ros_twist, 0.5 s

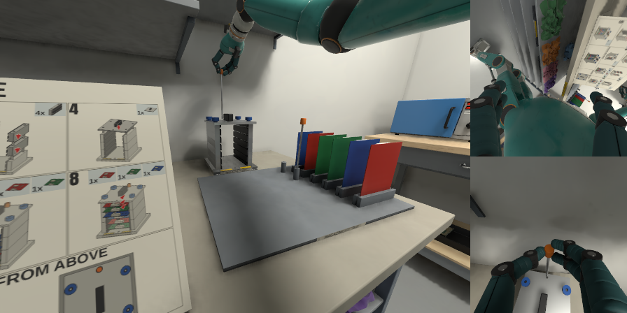R 717 -549 393, 80 -24 -54, -24 -97 7, 7, tips 0 -13 145, 12 12 147, -12 11 146. L 94 363 85, 40 -71 -58, 61 -27 75, 126, tips 0 75 145, 12 -74 147, -12 -74 147. Base. Head -46 16. Camera 173 -67 229, 67 -69 -28, -72 -70 0

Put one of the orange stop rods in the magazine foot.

right_twist: {linear: {x: -0.001, y: -0.002, z: -0.017}, angular: {x: 0.00, y: 0.00, z: 0.00}}
right_gripper: {position: 0.000}
right_thumb: {thumb_x: 0.000, thumb_y: 0.000, thumb_z: 0.000}
right_index: {index_x: 0.000, index_y: 0.000, index_z: 0.000}
right_middle: {middle_x: 0.000, middle_y: 0.000, middle_z: 0.000}
left_twist: {linear: {x: 0.000, y: 0.000, z: 0.000}, angular: {x: 0.00, y: 0.00, z: 0.00}}
left_gripper: {position: 0.126}
left_thumb: {thumb_x: 0.000, thumb_y: 0.000, thumb_z: 0.000}
left_index: {index_x: 0.000, index_y: 0.000, index_z: 0.000}
left_middle: {middle_x: 0.000, middle_y: 0.000, middle_z: 0.000}
cmd_vel: {linear: {x: 0.000, y: 0.000}, angular: {z: 0.000}}
head: {pan: 0.00, tilt: 0.00}
